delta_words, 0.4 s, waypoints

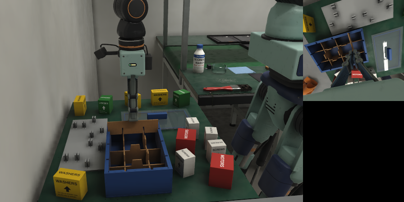R -50 339 716, 0 100 0, -11 0 99, 2. Camera 1217, 0 39 92, 100 0 0

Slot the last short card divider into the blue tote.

R down 11 tipaway 0 close 2
